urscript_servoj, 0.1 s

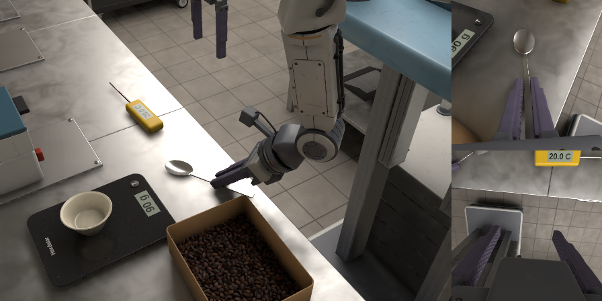R joints 23 17 140 0 22 -23, 532 -293 1082, 0 0 -100, 0 -100 0, 80. L joints -27 66 125 154 56 -7, 631 -95 914, 38 -60 -70, -85 -53 0, 11. Torso joints 877. Camera 960 450 1558, -40 -63 -67, -85 53 0
servoj([0.4057, 0.2980, 2.4522, -0.0002, 0.3915, -0.4054]) # right
rq_move(0) # right
servoj([-0.4778, 1.1529, 2.1900, 2.6892, 0.9694, -0.1225]) # left
rq_move(220) # left
set_torso([0.877])

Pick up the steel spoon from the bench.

servoj([0.4051, 0.2956, 2.4517, -0.0002, 0.3942, -0.4050]) # right
servoj([-0.4807, 1.1384, 2.1965, 2.6915, 0.9551, -0.1176]) # left
rq_move(255) # left
